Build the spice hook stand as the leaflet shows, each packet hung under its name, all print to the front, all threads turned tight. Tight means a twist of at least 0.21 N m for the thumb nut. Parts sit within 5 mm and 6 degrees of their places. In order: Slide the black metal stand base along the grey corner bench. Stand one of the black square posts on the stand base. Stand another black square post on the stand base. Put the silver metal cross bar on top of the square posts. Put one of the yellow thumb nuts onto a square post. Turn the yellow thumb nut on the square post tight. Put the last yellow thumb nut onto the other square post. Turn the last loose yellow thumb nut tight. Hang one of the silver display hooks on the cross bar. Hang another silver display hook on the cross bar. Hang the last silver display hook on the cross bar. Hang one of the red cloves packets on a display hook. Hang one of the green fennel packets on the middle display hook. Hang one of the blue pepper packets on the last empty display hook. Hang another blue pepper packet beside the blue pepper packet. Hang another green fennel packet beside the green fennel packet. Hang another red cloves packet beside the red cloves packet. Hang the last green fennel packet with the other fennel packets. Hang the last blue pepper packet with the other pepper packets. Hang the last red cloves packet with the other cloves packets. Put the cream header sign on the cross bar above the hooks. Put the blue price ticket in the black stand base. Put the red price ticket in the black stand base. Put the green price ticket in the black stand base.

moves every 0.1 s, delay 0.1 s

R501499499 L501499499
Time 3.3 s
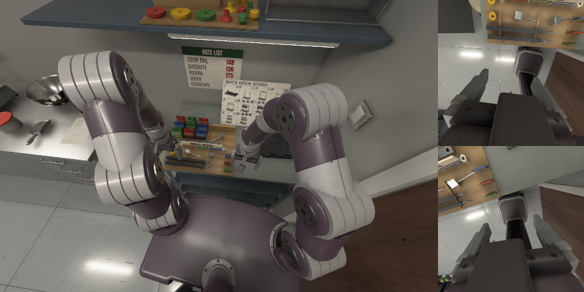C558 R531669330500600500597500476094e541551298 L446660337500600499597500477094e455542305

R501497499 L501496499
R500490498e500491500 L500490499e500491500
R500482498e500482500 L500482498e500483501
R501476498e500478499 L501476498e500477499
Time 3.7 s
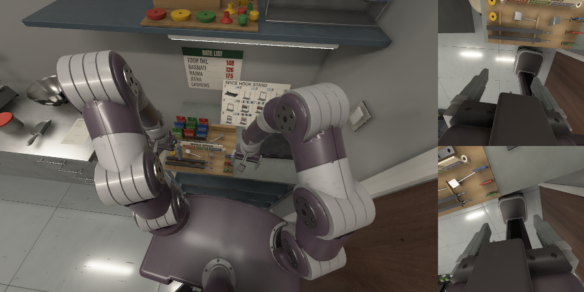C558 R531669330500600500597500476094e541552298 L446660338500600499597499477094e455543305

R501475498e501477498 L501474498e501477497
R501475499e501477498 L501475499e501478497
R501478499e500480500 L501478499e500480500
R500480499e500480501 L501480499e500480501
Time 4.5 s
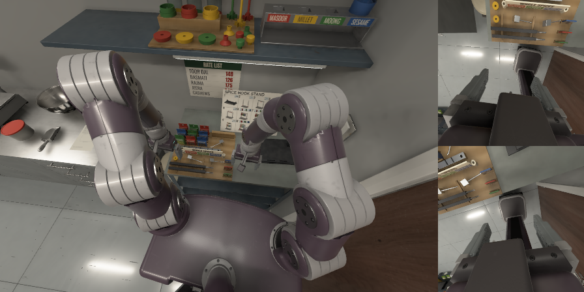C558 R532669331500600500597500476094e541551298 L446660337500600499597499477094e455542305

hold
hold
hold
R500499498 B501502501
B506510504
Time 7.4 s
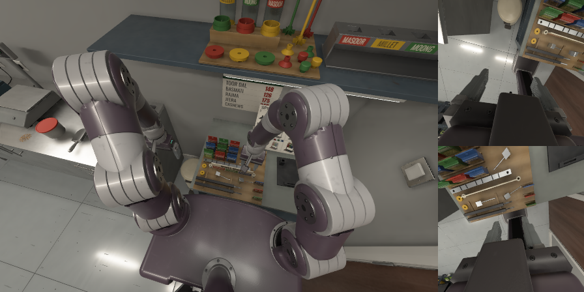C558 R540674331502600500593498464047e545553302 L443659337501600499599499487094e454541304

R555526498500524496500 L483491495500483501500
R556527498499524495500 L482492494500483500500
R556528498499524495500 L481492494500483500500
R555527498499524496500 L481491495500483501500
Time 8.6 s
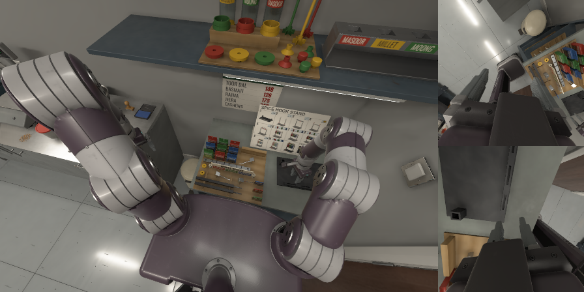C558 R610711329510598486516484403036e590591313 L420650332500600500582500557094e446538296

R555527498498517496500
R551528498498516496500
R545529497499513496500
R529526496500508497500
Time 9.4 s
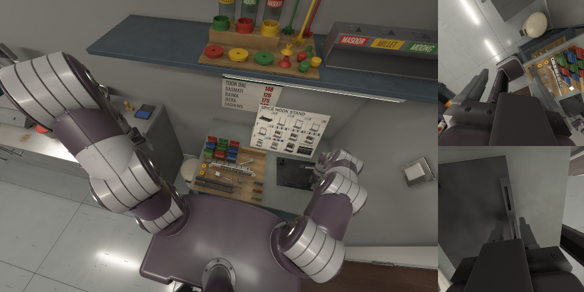C558 R641733327510597478482480404036e605623307 L418649332500600500581500559094e445538296

L499500499
hold
R500500499
hold
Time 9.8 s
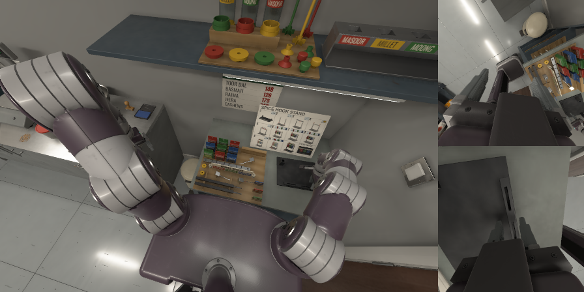C558 R641733328512597478482480404036e605623308 L418649332500600500581500559094e445538296

hold
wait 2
R499498499
L499499498
hold
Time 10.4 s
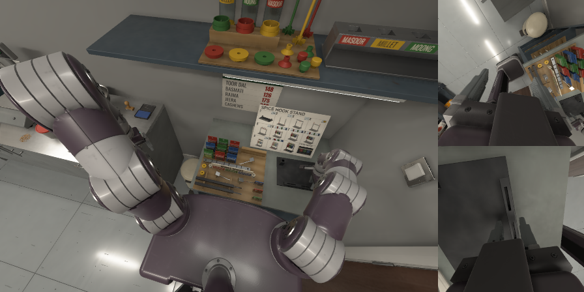C558 R641733327512597478482480404036e605623308 L418649332500600500581500559094e445538296

hold
hold
R498500498500500501500
R496502498500501502500
R497505498
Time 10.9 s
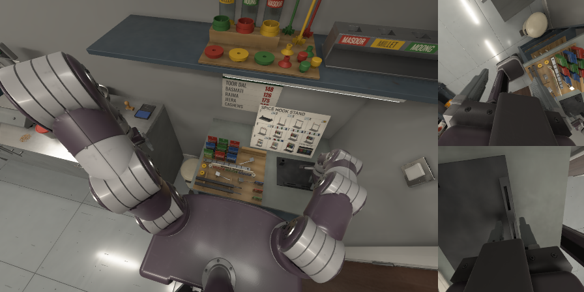C558 R641733327511597478482480404036e605623308 L418649332500600500581500559094e445538296

R499506498
R500507497
R501508497
R501508497
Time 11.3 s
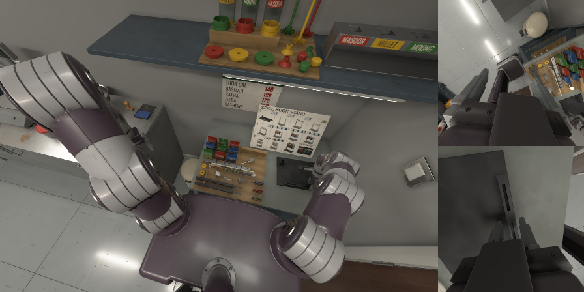C558 R640736326510597478481480404036e605626307 L418649332500600500581500559094e445538296

R500507498
R499504496
R498500495
R497499494
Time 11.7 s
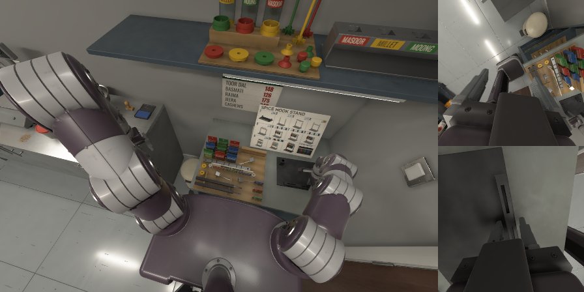C558 R641739325510597478481480404036e605629306 L418649332500600500581500559094e445538296

R497499494500501500500
R496499493499501500500
R496499492
R494499489
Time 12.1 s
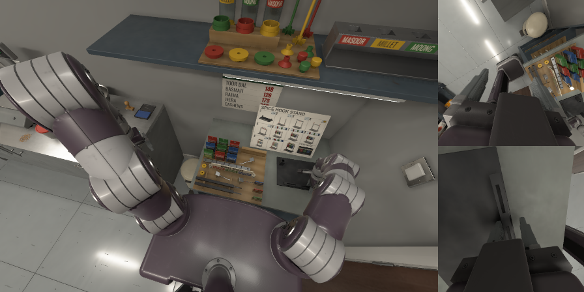C558 R640739324510597478480480404038e605628306 L418649332500600500581500559094e445538296

R493499486498501501500
R491499484
R490499482
R489500480496500502500
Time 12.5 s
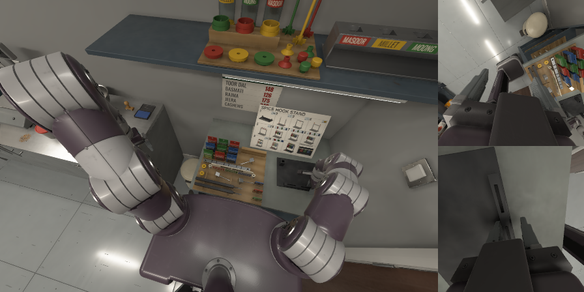C558 R639738321511597479479481404041e605625304 L418649331500600500581500559094e444538294

R489500478495500502504
R488501477
R488501476495501503500
R488501475494501503500
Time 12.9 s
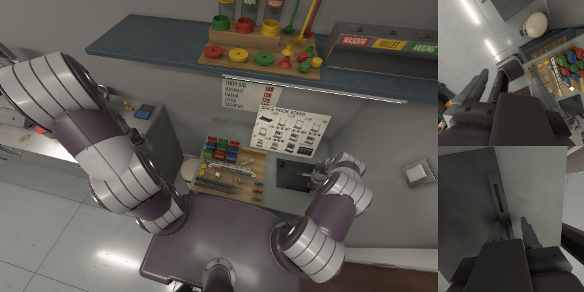C558 R637738318511597480478482404043e606622303 L418649330500600500581500559094e444538293

R487501474494500503490
R488501475494500503500
R488501476494500503497
R487501475493500503500
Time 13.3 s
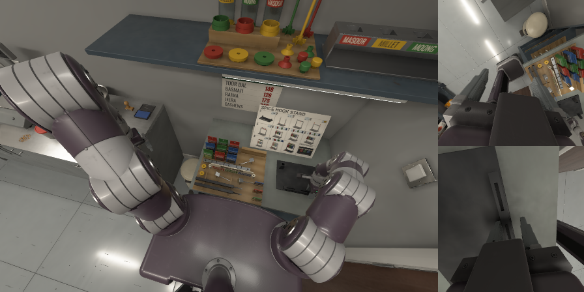C558 R636738315510597479477481405040e606621303 L418649330500600500581500559094e445538293

R487501475
R487502474
R487501475494500503500
R488501475
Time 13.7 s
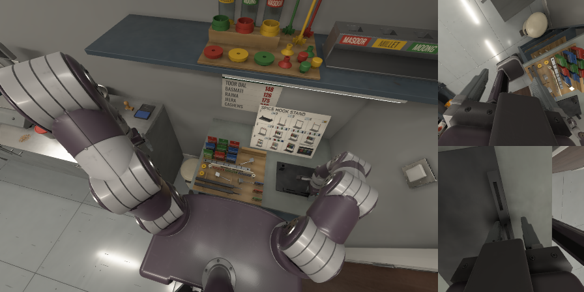C558 R634738311510597478476480405043e606619302 L418649330500600500581500559094e444538293

R489501477494500502500
R488501478
R489501479494500503500
R490501481
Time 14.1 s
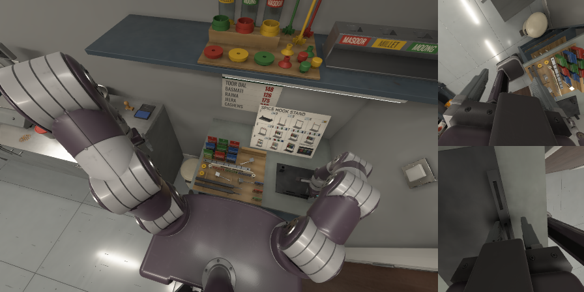C558 R633738309509597476475479405043e607619301 L418649330500600500581500559094e445538293

R491501482494499502504
hold
hold
hold
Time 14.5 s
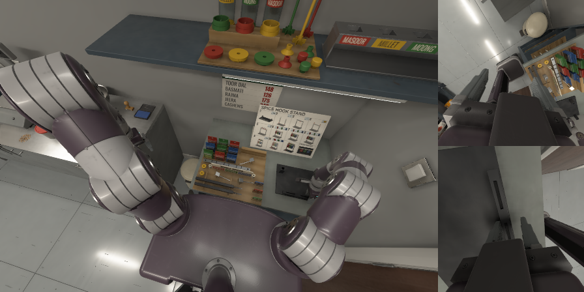C558 R632738308509596475475478406041e607618302 L418649331500600500581500559094e445538294

R493502488
hold
hold
R492502487
R491502485496500502500
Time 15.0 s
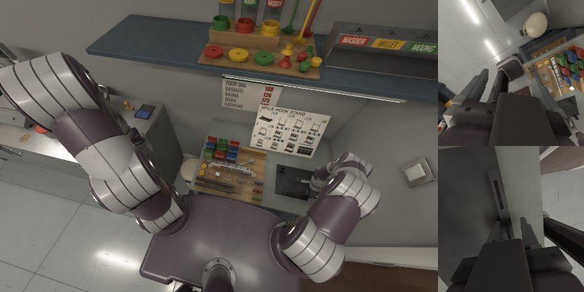C558 R632738308509596475475477406040e607619302 L418649331500600500581500559094e445538294

R489502483
R488502482495500503500
R488501481
R488501480
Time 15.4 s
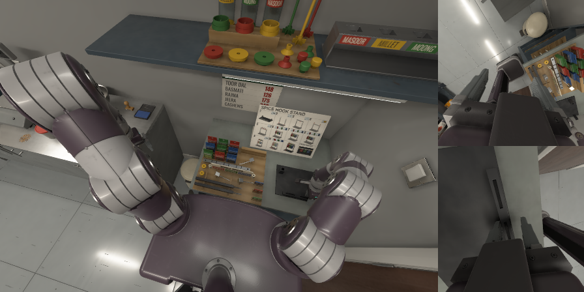C558 R631738306509596475474478406042e606618301 L418649331500600500581500559094e444538294

R487501479494499503500
R486501477
R485501477494500503490
R485501476493500503500
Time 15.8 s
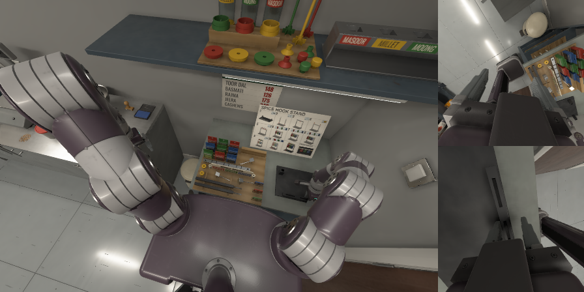C558 R629738304509596475474478406043e606617301 L418649331500600500581500559094e444538294

R485501474493499503494
R485500474493499503500
R485500475
R484501475
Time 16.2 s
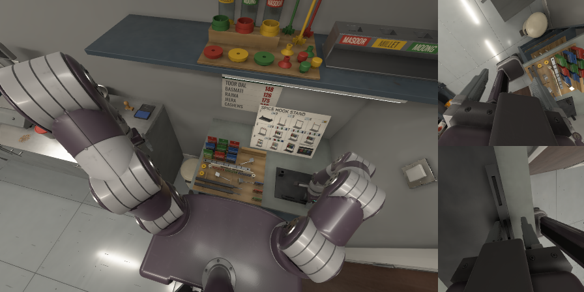C558 R627738301508596473474476406043e606616300 L418649330500600500581500559094e444538293

R484502475493500503500
R484501475
R485500475493499503504
R485500475493499503490
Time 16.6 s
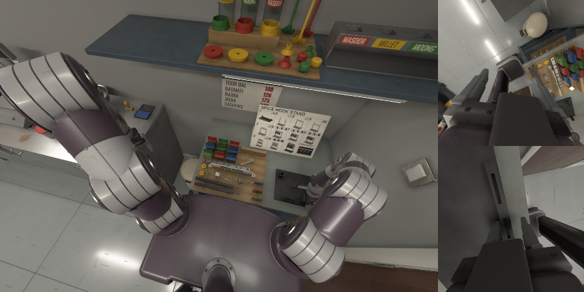C558 R625738298508596473473476407043e605616299 L418649330500600500581500559094e444538293

R485501475
R485501476494500503497
R487501477
R487501478
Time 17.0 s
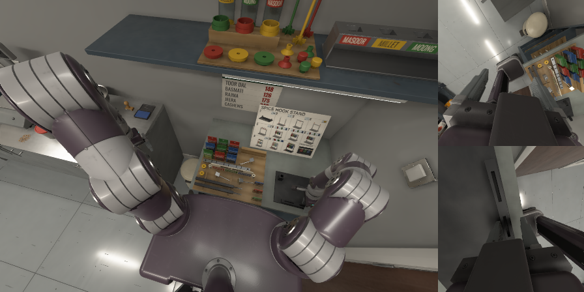C558 R623737295507595471473474407042e605615299 L418649330500600500581500559094e444538294

R487501478493499503500
R487500480
R492499493
R496498505494499503504
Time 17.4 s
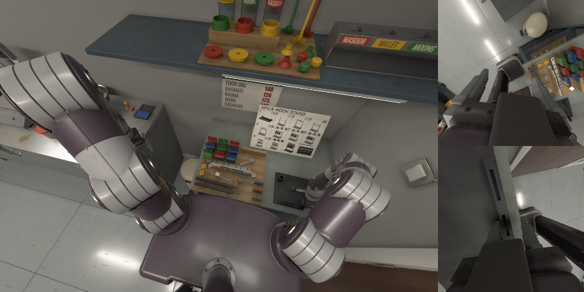C558 R622737293507595470473473408042e605615298 L418649330500600500581500559094e444538293

R498498506
R500499504500500500510
R500500502
R500500502500500500490
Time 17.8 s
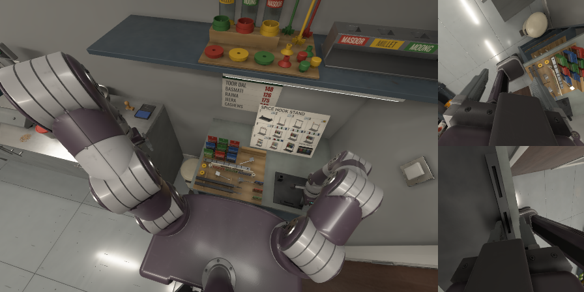C558 R622737297505594465474468409046e605617304 L418649332500600500581500559094e445538296

hold
hold
hold
hold
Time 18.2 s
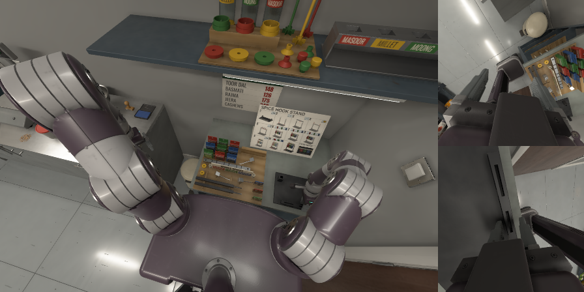C558 R622737297505594465474467409036e605617303 L418649332500600500581500559094e445538296

R500499499
hold
hold
hold
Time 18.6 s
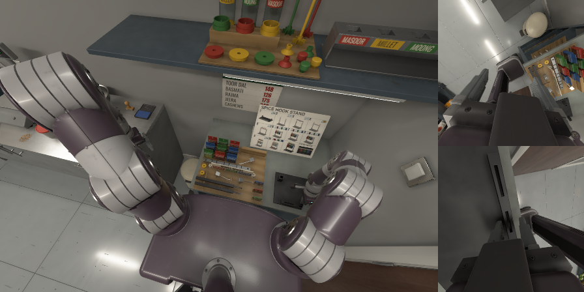C558 R622737298505594465474468409036e605617303 L418649332500600500581500559094e445538296

R501499499
hold
hold
hold
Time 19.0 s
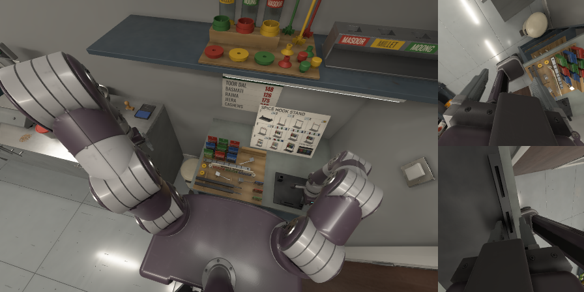C558 R622737297505594465474468409036e605617303 L418649332500600500581500559094e445538296

R499490503
R498480508501500501500
R494475513505500505500
R491476517510499509500
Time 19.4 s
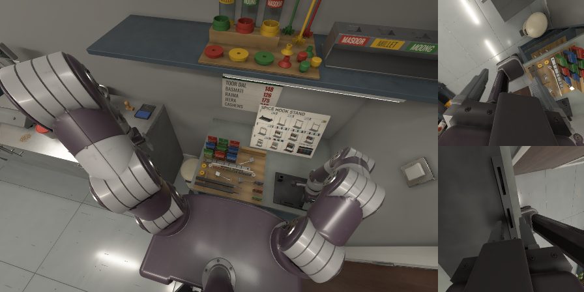C558 R621731300503594467475469409036e604613304 L418649332500600500581500559094e445538296

R487484519515495512500
R486492521518489512500
R486495523516478506500
R485494526512468500500e489489513 Le500500499
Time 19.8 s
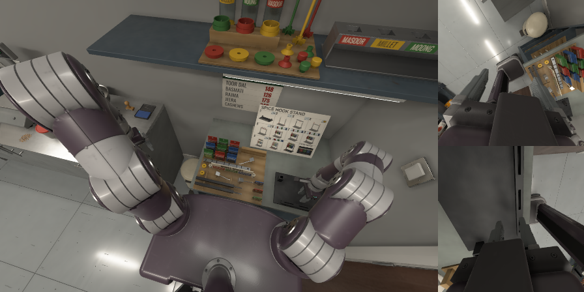C558 R616725310492599488491487401036e607603303 L418649332500600500581500559094e445538296

R482494526510463496500
R483495526509462495500
R485495522508467495500
R488495518507473496500e489494512 Le500501500
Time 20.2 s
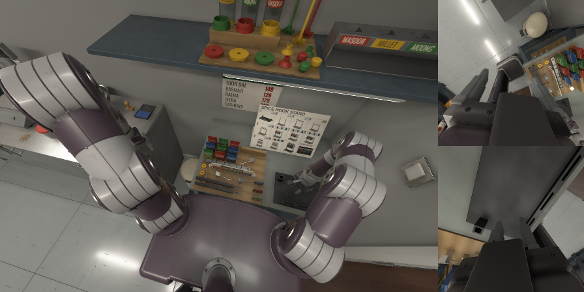C558 R609723321501600500544500410036e601598308 L418649332500600500581500559094e445538296

R489495517506476496500e493494514 Le500502500
R489496516505479497500
R490497514505481497500
R490497513505481497500
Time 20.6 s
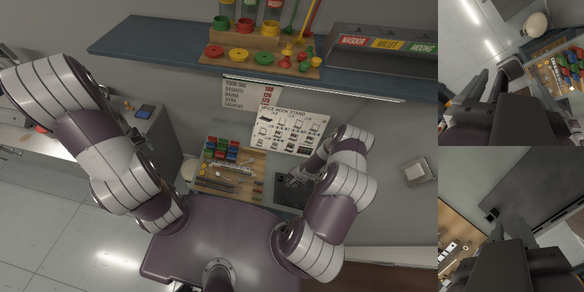C558 R604722329505599509572503431036e596596314 L418649332500600500581500559094e445539296

R490496514505480496500
R488497518507476495500
R485498521508472494500
R489507516506479495500
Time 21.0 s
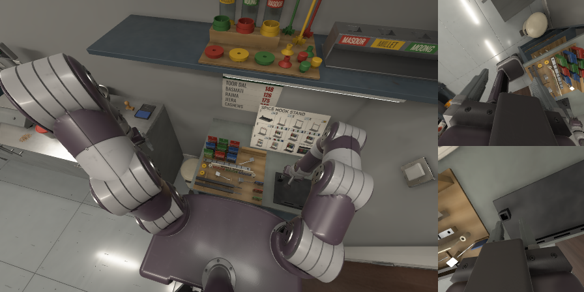C558 R600721337507598520591502460036e591596315 L418649332500600500581500559094e446539296

R495516507503490498500
R499513502501497500500
hold
R500500498500500500500
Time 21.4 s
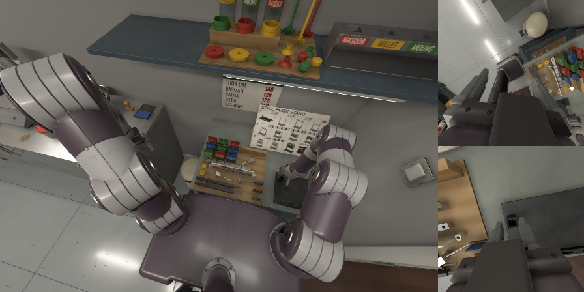C558 R597725340507597525597500474036e589601317 L418649332500600500581500559094e445539295

hold
hold
hold
hold
R501506500501500499500
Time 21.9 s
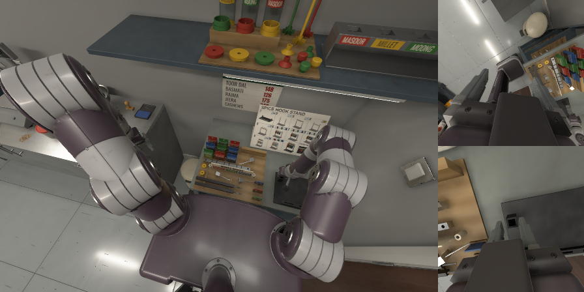C558 R597725340507597525597500474036e589601317 L418649332500600500581500559094e446539296

R501513500
R501516499
R501516499
R500512499
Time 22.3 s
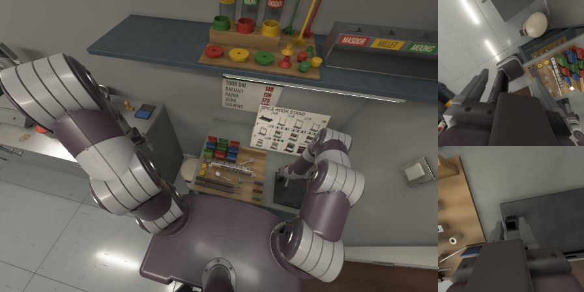C558 R598730340507596525597499474036e589606317 L418649332500600500581500559094e445539295

R500507499
R498503500
R496501500
R495499500
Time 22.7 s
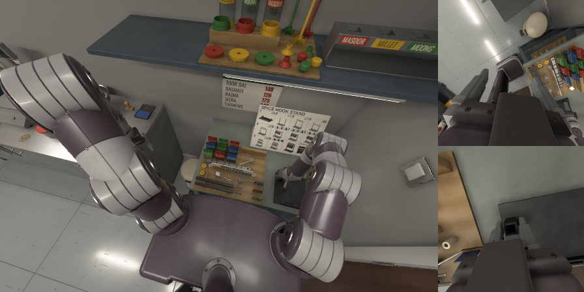C558 R597734340507596526597499474036e589610317 L418649332500600500581500559094e445539295

R494499500500499500500
R494499500
R493499501
R490499501500499500500
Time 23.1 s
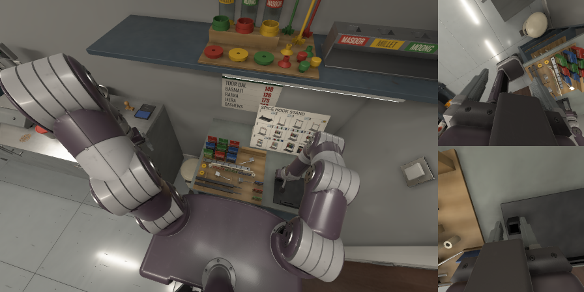C558 R595735341507596526597499474039e587610318 L418649332500600500581500559094e445539296

R487499502
R485499502500499500500
R484499502
R484499502500499500500
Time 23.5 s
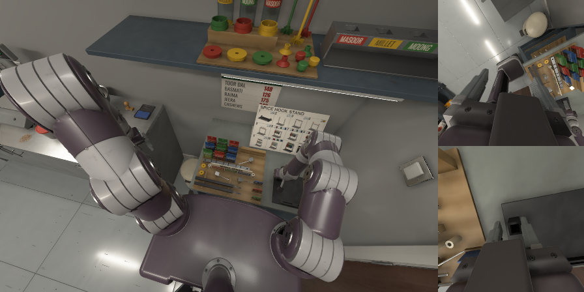C558 R593735342508596526597499475042e583610320 L418649332499600500581500559094e443539296

R483498502
R482498503500499501504
R483497503
R484497503500499500500
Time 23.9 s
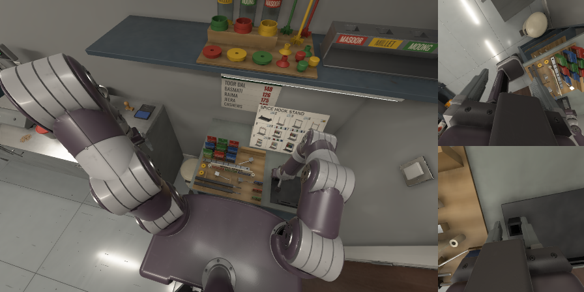C558 R589735342507596526597499476042e580610320 L417649332499600500581500559094e443539296

R484498503500499500490
R485498503
R485497502500500500496
R486497502
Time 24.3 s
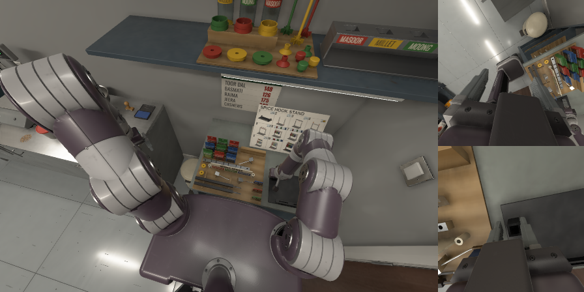C558 R586735343507596526597499477039e578610321 L417649332499600500581500559094e443539296

R487498502
R488498502
R489498502500499501500
R496497500
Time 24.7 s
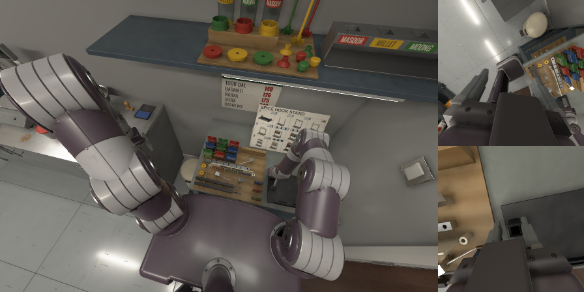C558 R584735343507596526597499478042e576610322 L418649332499600500581500559094e444539296

R503498499500500500505
R504498499
hold
hold
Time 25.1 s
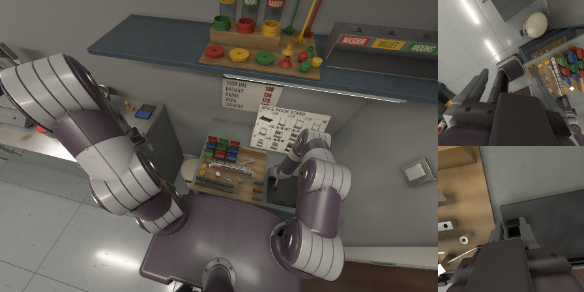C558 R586735343507596526598499479037e580610321 L418649332500600500581500559094e446539295

hold
hold
hold
hold
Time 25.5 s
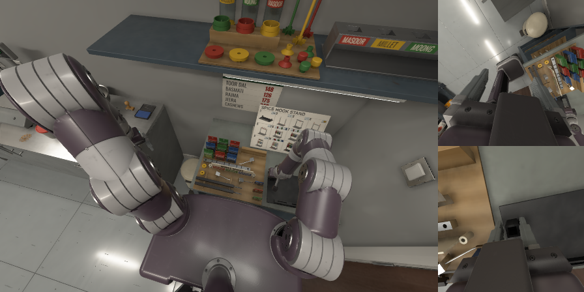C558 R586735343507596526598499479037e579610321 L418649332500600500581500559094e445539295

R500488498
R498475498501501500493
R489464494501502503500
R477459488501504506500
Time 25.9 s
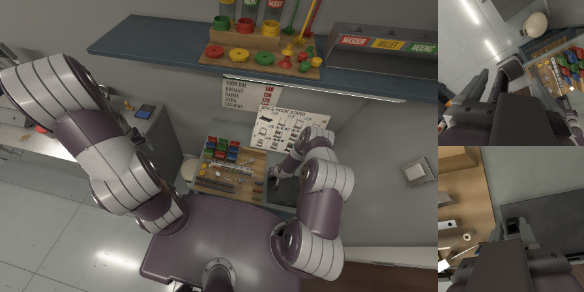C558 R586730343507596526598499478032e579605321 L418649332500600500581500559094e445539295

R460467480501507510500
R446481474500509514500
R439488473499511517500
R439491474497513519500
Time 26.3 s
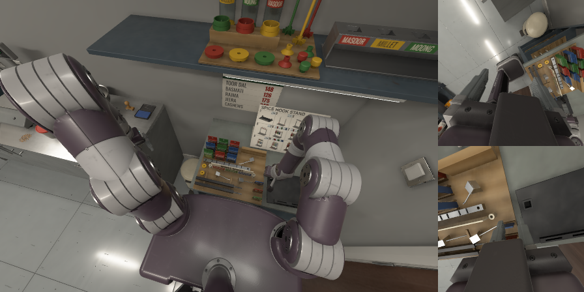C558 R570716335497596528594512469030e572592320 L418649332500600500581500559094e446539296

R445495479495518522500
R453499486493524525500
R463502493490527525500
R470504499488528524500
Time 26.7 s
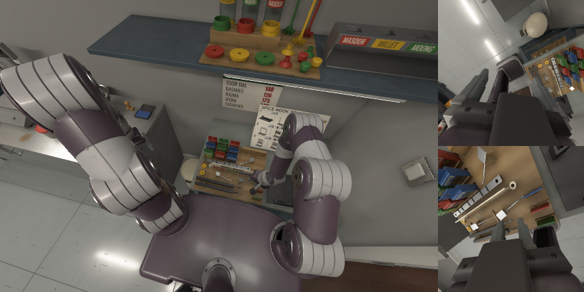C558 R546714327475593526574536443030e562592322 L419649332500600500581500559094e446539296

R473506500486529524500
R473506501484528524500
R473505501482527523500
R474505501481526522500
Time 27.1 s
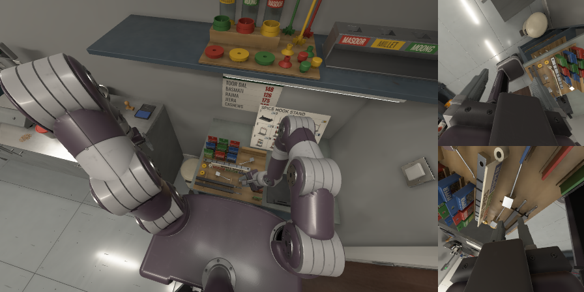C558 R533716328454586522529539413030e561599325 L418649332500600500581500559094e446539295

R475505500480524521500
R476504500480521520500
R482503500483516515500
R489502500488511510500
